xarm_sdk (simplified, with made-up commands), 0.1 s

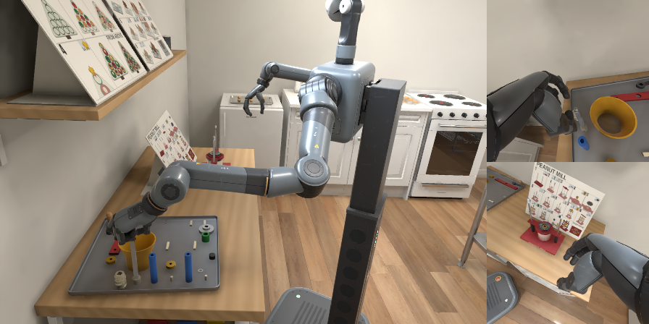R 514 -255 273, -32 13 -94, 83 51 -21, 40, tips 17 18 124, 26 75 125, 6 75 124, -15 75 121. L 376 727 175, 27 -21 -94, -62 -79 0, 14, tips 18 -25 107, 26 -67 109, 6 -44 75, -13 -40 67. Base. Camera -257 1271 739, 44 -81 -40, -87 -49 3
right.set_servo_cartesian([513.9, -254.9, 273.0, -167.3, -15.7, 118.0])
right.set_gripper_position(354)
right.move_thumb(16.5, 18.5, 123.8)
right.move_index(26.1, 75.0, 124.5)
right.move_middle(5.6, 74.8, 124.5)
right.move_ring(-15.1, 75.2, 121.2)
left.set_servo_cartesian([375.5, 727.4, 174.5, -179.7, -20.0, -38.1])
left.set_gripper_position(120)
left.move_thumb(17.5, -25.3, 107.4)
left.move_index(25.8, -66.9, 108.6)
left.move_middle(5.6, -43.8, 75.4)
left.move_ring(-13.1, -40.0, 67.0)
base.move(0.0, 0.0, 0.0)

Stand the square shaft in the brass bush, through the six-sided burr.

right.set_servo_cartesian([513.8, -255.4, 272.9, -167.3, -15.8, 118.0])
right.set_gripper_position(353)
right.move_thumb(16.6, 18.2, 123.9)
right.move_index(26.0, 75.5, 124.7)
right.move_middle(5.6, 74.5, 124.2)
right.move_ring(-15.5, 75.5, 121.2)
left.set_servo_cartesian([375.2, 726.8, 176.3, -179.7, -20.0, -31.1])
left.set_gripper_position(119)
left.move_thumb(17.7, -25.2, 107.3)
left.move_index(25.6, -67.1, 108.6)
left.move_middle(5.6, -43.8, 75.5)
left.move_ring(-13.3, -40.3, 66.3)
